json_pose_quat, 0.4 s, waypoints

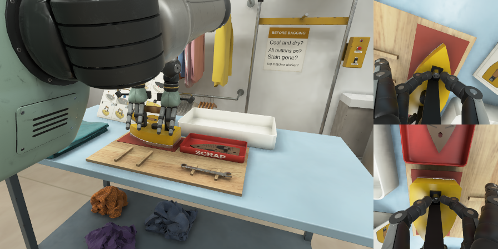R 620 -92 95, 0 0 -100, -99 -12 0, 14, tips 0 -17 145, 23 93 137, 0 15 146, -23 94 136. L 622 52 95, 1 -1 -100, 98 21 0, 14, tips 0 17 145, 23 -92 138, 0 -15 146, -23 -92 138. Base. Camera -168 -405 417, 89 28 -35, 31 -95 3
{"right": {"position": [0.620, -0.092, 0.095], "rotation": [0.001, 0.747, -0.664, -0.002], "gripper": 0.014, "thumb": [0.000, -0.017, 0.145], "index": [0.023, 0.093, 0.137], "middle": [0.000, 0.015, 0.146], "ring": [-0.023, 0.094, 0.136]}, "left": {"position": [0.622, 0.052, 0.095], "rotation": [0.006, 0.630, 0.777, -0.002], "gripper": 0.014, "thumb": [0.000, 0.017, 0.145], "index": [0.023, -0.092, 0.138], "middle": [0.000, -0.015, 0.146], "ring": [-0.023, -0.092, 0.138]}, "base": [0.000, 0.000, 0.000]}

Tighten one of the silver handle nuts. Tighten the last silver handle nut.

{"right": {"position": [0.619, -0.093, 0.095], "rotation": [0.003, 0.813, -0.582, -0.003], "gripper": 0.000, "thumb": [0.000, -0.011, 0.143], "index": [0.023, 0.098, 0.133], "middle": [0.000, 0.005, 0.143], "ring": [-0.023, 0.100, 0.131]}, "left": {"position": [0.623, 0.053, 0.094], "rotation": [0.004, 0.546, 0.838, -0.004], "gripper": 0.000, "thumb": [0.000, 0.012, 0.144], "index": [0.023, -0.101, 0.130], "middle": [0.000, -0.007, 0.145], "ring": [-0.023, -0.101, 0.130]}}
